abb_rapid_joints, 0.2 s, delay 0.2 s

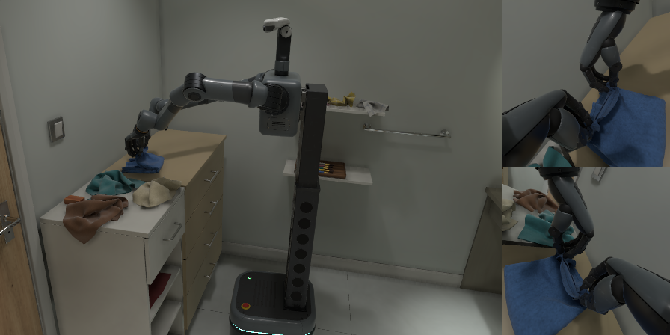R joints 64 34 -65 65 76 -47 2, 721 -72 1043, -6 3 -100, 77 63 -3, 0, tips 16 44 123, 25 62 124, 6 60 125, -13 56 121. L joints 97 33 -122 75 88 -17 48, 709 42 1045, -5 -4 -100, -90 44 3, 0, tips 18 -44 121, 25 -59 124, 6 -58 124, -13 -54 120. Torso joints 832. Base. Camera 37 1776 1735, 7 -92 -38, -99 -9 5
T_ROB_R: MoveAbsJ [63.9,34.4,-64.8,65.5,75.6,-46.8,2.2], vmax, fine, tool0;
T_ROB_R: g_MoveTo 0.1;
T_ROB_R: Set_thumb [16.3,44.3,122.9];
T_ROB_R: Set_index [24.9,62.0,123.6];
T_ROB_R: Set_middle [5.6,59.6,125.2];
T_ROB_R: Set_ring [-13.3,55.6,120.9];
T_ROB_L: MoveAbsJ [96.6,33.0,-122.5,75.0,88.0,-17.2,47.8], vmax, fine, tool0;
T_ROB_L: g_MoveTo 0.0;
T_ROB_L: Set_thumb [18.1,-43.5,120.7];
T_ROB_L: Set_index [24.6,-59.1,124.2];
T_ROB_L: Set_middle [5.6,-58.3,124.4];
T_ROB_L: Set_ring [-13.2,-53.9,120.5];
Set_torso [831.6];
Set_base [0.0,0.0,0.0];

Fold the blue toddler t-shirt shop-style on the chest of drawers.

T_ROB_R: MoveAbsJ [67.2,22.7,-63.4,43.5,82.1,-46.1,-10.9], vmax, fine, tool0;
T_ROB_R: g_MoveTo 0.2;
T_ROB_R: Set_thumb [19.0,62.5,114.9];
T_ROB_R: Set_index [24.1,54.1,121.2];
T_ROB_R: Set_middle [5.6,52.0,122.3];
T_ROB_R: Set_ring [-13.7,55.3,121.1];
T_ROB_L: MoveAbsJ [87.3,27.6,-112.5,59.4,99.5,-23.0,27.4], vmax, fine, tool0;
T_ROB_L: Set_thumb [19.1,-53.8,116.5];
T_ROB_L: Set_index [23.6,-48.4,120.3];
T_ROB_L: Set_middle [5.6,-54.0,122.7];
T_ROB_L: Set_ring [-13.3,-53.8,120.5];
Set_base [-0.2,0.0,0.0];
